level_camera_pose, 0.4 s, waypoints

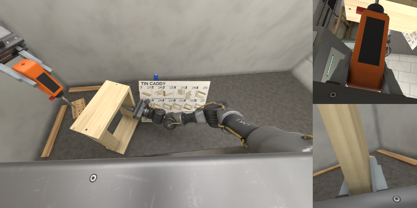R -185 581 353, -95 -6 31, 31 1 95, 18. L -320 227 231, 72 64 -26, 34 0 94, 42. Base. Camera 764, 0 85 53, 100 0 0
R454645338405494531531501595018 L420557308572564474534500594042 B500500500

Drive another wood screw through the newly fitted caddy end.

R454646338405494531531504595000 L397575333577564502497501600032
